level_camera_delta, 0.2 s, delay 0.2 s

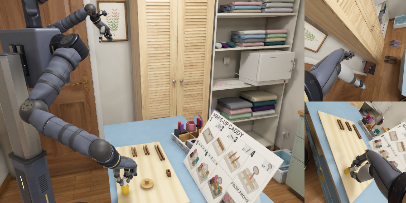R -125 561 693, 0 100 0, 61 0 79, 11, tips 15 32 124, 24 58 125, 6 59 125, -10 41 66, -21 39 60. L -331 55 1554, 0 100 0, -49 0 -87, 96, tips 15 12 123, 21 -106 124, 4 -106 125, -13 -107 122, -28 -104 102. Base. Camera 632, -1 32 95, 100 3 0

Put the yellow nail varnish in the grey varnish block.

R500488500500500500489t500506498i499495499m500497499r500500499l500499499 L500500500 B500500500
